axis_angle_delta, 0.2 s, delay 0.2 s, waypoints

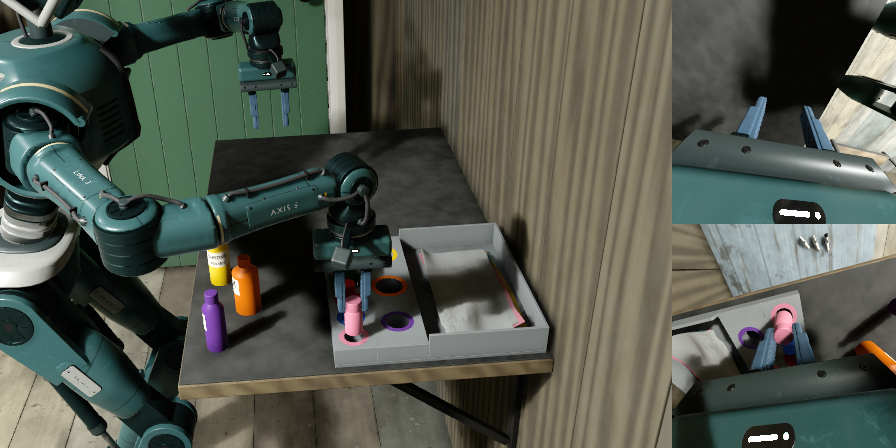R 509 -402 918, 0 0 -100, -100 4 0, 24. L 407 128 1005, 0 0 -100, -100 -4 0, 49. Base. Camera 405 -1355 1608, 7 86 -50, 99 -10 -3

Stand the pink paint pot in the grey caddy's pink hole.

right position: 0.0 0.1 -0.5; gripper: 1.9
left position: 0.0 0.0 0.0; rotation: -0.08 -0.90 0.42 0.8
base: 0.0 0.0 0.0
